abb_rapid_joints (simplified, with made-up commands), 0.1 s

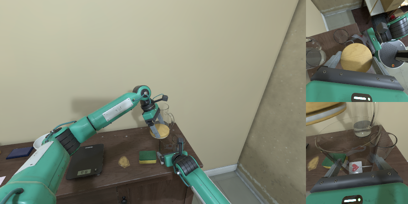R joints 46 -9 -62 66 -160 36 18, 669 296 869, 58 67 -47, 76 -65 0, 99. L joints 61 51 -46 86 -90 91 -46, 657 343 1012, 12 -44 -89, -96 -28 1, 97. Torso joints 640. Camera 122 63 1466, 76 46 -45, 52 -85 1
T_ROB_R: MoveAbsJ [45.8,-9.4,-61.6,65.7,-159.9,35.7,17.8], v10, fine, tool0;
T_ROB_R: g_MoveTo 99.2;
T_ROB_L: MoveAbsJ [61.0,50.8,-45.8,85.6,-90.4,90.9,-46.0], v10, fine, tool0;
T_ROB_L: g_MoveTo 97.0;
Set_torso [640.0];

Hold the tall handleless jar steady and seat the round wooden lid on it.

T_ROB_R: MoveAbsJ [45.8,-9.4,-61.7,65.7,-160.0,35.7,17.8], v20, fine, tool0;
T_ROB_R: g_MoveTo 89.0;
T_ROB_L: MoveAbsJ [62.1,47.1,-47.2,84.8,-91.6,90.8,-46.0], v300, fine, tool0;
T_ROB_L: g_MoveTo 87.2;
